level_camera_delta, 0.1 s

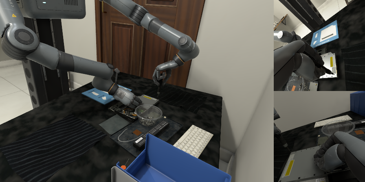R 40 428 750, 64 63 45, 58 -1 -82, 0, tips 18 38 122, 24 50 125, 6 44 71, -13 40 63. L 152 336 813, -7 100 -5, 99 6 -15, 7, tips 17 -34 123, 24 -57 124, 6 -59 124, -14 -43 56. Base. Camera 960, 3 44 90, 100 -7 0

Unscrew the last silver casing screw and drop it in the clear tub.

R500502500499500500500t498501500i500502500m500500501r500500500 L500502502500506499493t505465483i499519492m500520488r500500500 B500500500
